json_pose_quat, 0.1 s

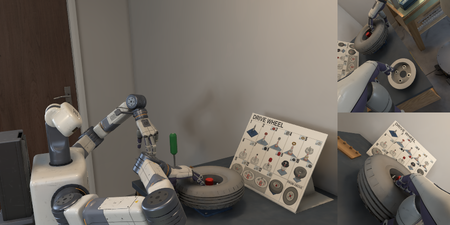R 482 -86 927, 35 8 -93, 90 25 36, 75, tips 15 -2 124, 21 90 125, 4 86 126, -12 90 122, -28 94 108. L 409 300 971, -3 8 -100, -26 96 9, 96, tips 15 12 123, 24 -106 124, 6 -106 126, -10 -40 66, -22 -39 60. Base. Camera 85 -1429 1562, 24 94 -24, 96 -26 -6
{"right": {"position": [0.482, -0.086, 0.927], "rotation": [0.115, 0.594, 0.783, 0.141], "gripper": 0.075, "thumb": [0.015, -0.002, 0.124], "index": [0.021, 0.090, 0.125], "middle": [0.004, 0.086, 0.126], "ring": [-0.012, 0.090, 0.122], "little": [-0.028, 0.094, 0.108]}, "left": {"position": [0.409, 0.300, 0.971], "rotation": [0.009, 0.134, -0.990, -0.042], "gripper": 0.096, "thumb": [0.015, 0.012, 0.123], "index": [0.024, -0.106, 0.124], "middle": [0.006, -0.106, 0.126], "ring": [-0.010, -0.040, 0.066], "little": [-0.022, -0.039, 0.060]}, "base": [0.000, 0.000, 0.000]}

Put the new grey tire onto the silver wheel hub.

{"right": {"position": [0.481, -0.086, 0.928], "gripper": 0.062, "thumb": [0.015, -0.001, 0.124], "index": [0.021, 0.090, 0.126], "middle": [0.004, 0.086, 0.127], "ring": [-0.012, 0.091, 0.122], "little": [-0.028, 0.095, 0.108]}, "left": {"position": [0.407, 0.300, 0.971], "rotation": [0.008, 0.134, -0.990, -0.042], "thumb": [0.015, 0.013, 0.123], "middle": [0.006, -0.106, 0.125], "little": [-0.021, -0.039, 0.060]}}
